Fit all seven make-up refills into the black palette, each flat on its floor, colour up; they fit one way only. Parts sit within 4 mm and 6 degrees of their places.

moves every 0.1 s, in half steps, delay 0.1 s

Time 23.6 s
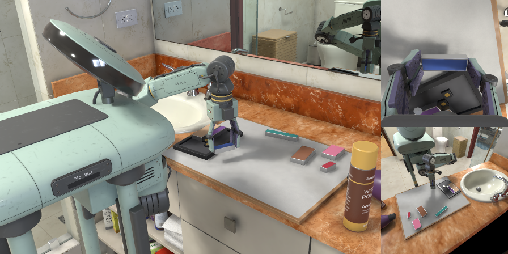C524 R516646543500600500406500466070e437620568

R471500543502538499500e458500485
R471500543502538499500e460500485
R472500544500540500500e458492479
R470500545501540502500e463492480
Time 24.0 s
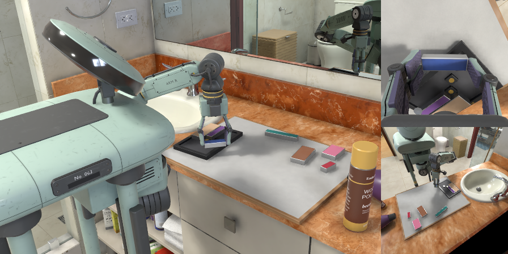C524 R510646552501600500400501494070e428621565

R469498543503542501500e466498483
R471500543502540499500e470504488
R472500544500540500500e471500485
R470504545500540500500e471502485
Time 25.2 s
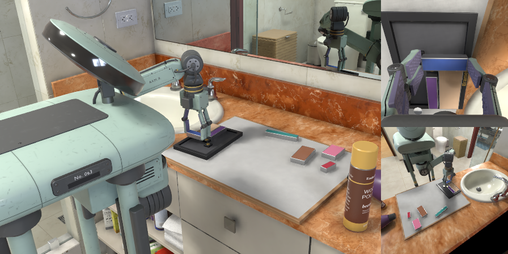C524 R496648572500600500422500563070e413619556

R500500500
hold
R503502501
R503504501
R502508499
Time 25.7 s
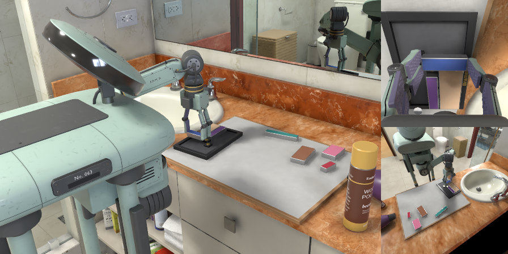C524 R496648572500600500422500563070e413619556

R500510500
R500510500
R501512502
R500512500
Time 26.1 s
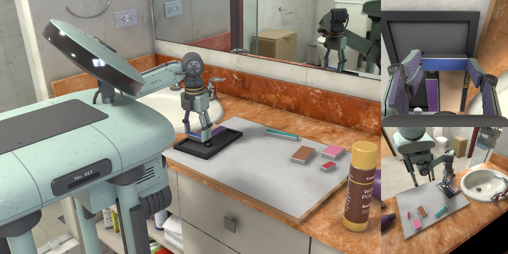C524 R496650572500600500422500563070e413620556

R500510500
R500510500
R501510502
hold
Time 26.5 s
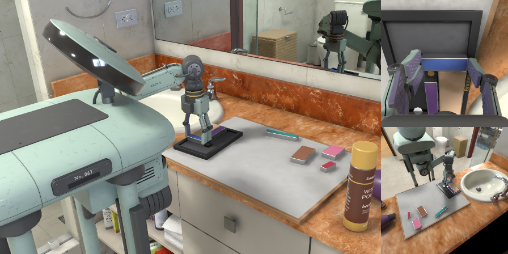C524 R496653573500600500422500563070e413622557

hold
hold
R500500500500500500510
R500500500500500500506e499494496
hold
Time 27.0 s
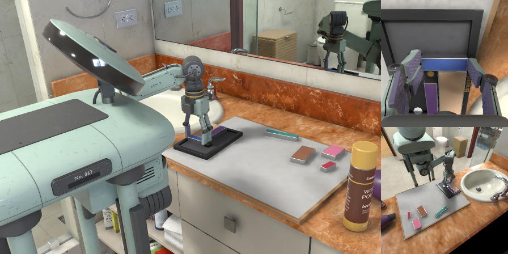C524 R496653573500600500422500563071e413622557

hold
R502496499
R502490499
R506484498500496500529
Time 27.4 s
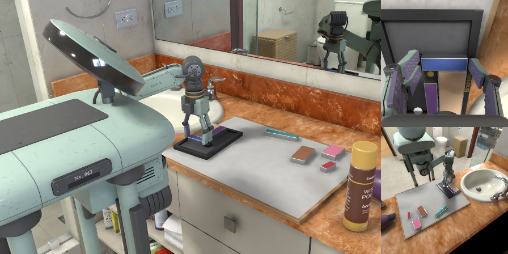C524 R496653573500600500422500563076e413621557

R515480495500488500500
R530480489500478500500e525480506
R549484482500468500500e541488519
R563492475500464500500e552484521
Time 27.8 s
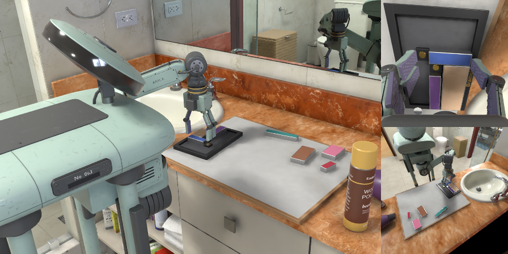C524 R500649572500600500417500556086e416618557

R569498473500464500500e560488525
R571498472500464500500e564490523
R573500471499464498500e565480515
R574500471499462498500
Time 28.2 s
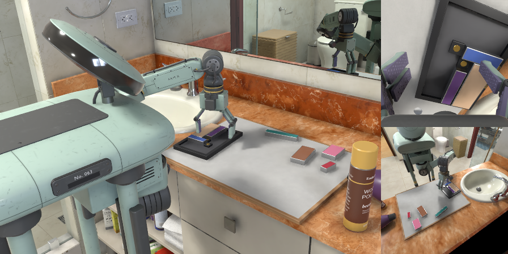C524 R514648566500600500405500532105e429615562

R573498471501462497500e565482510
R573500471502462499500e571494514
R571502474500464500500e575506517
R571500472499464498500e576506515
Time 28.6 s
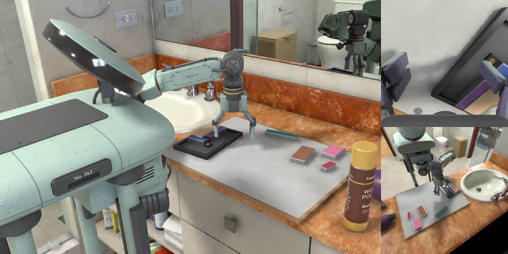C524 R530648560500600501400500505105e443611565

R574500471499464498500e578510514
R571500474499464498500e577506506
R571502472500464500500
R573500471502462499500e574494492
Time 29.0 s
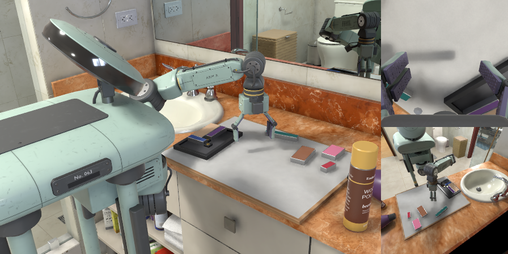C524 R545648555500600500402500478105e459613567

R574498471501462497500e577504495
R573500473499462498500
R573502471499464498500
R573502471502464499500e577510483
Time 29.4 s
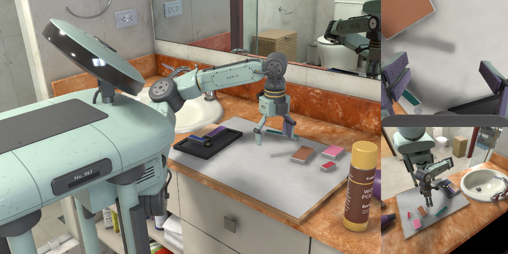C524 R560648549500600500412500452105e475612566

R571506472502464499500e575516483
R568514475499462498500e563508481
R554516480499464498500e546500481
R539514484499470498500e531498485
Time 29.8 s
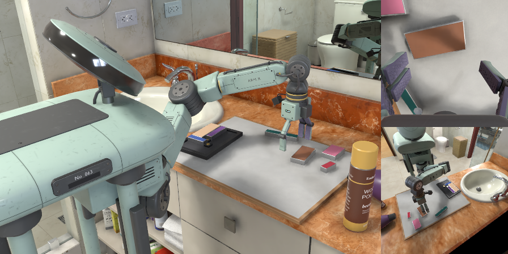C524 R575649543500600500428500430105e491614561

R522510490499480498500
R511506496501488497500
hold
R500502500500500500500
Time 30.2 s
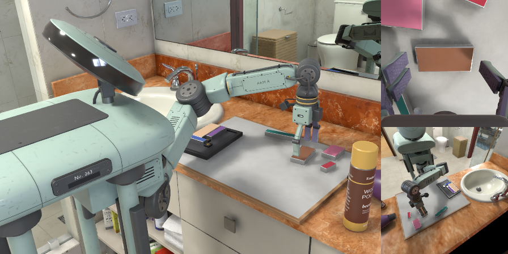C524 R581651541500600500441500419105e496613559

hold
hold
R500510500
R497522499
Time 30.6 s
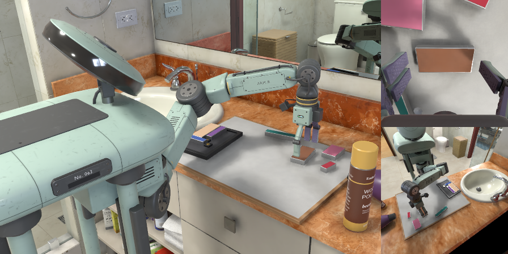C524 R581652541500600500441500419105e496614559

R498524501
R498518501500500500487
R500510500
R500506500
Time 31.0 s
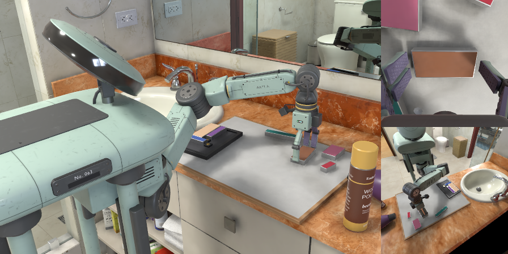C524 R581656541500600500441500419102e495616561

hold
R500502500500500500492
hold
hold
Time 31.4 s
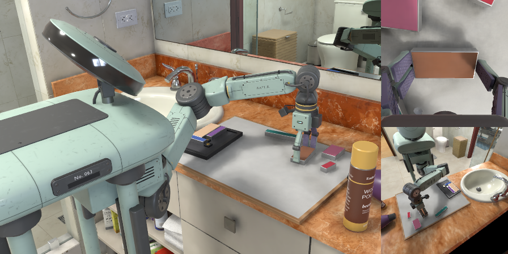C524 R581656541500600500441500419094e495616561

hold
R500500500
R500490500
R500476500500502500500
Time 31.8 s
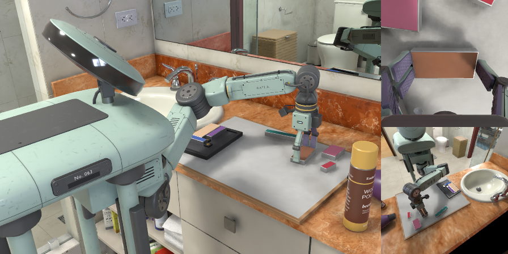C524 R581656541500600500441500419094e495616561

R490464502500508500500
R476460504500516500500e482480498
R457466511500526500500
R442476515500534500500
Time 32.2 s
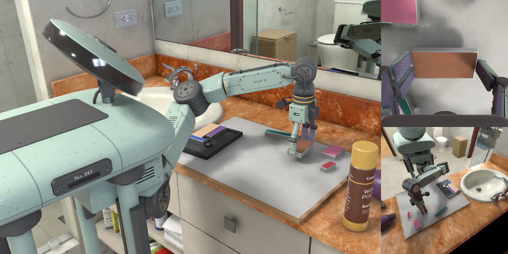C524 R578649541501600500434500425094e494614560

R430490519501536502500
R427498520501536502500e435510526
R425500521499538503500e432512525
R425500521499536503500e434518524
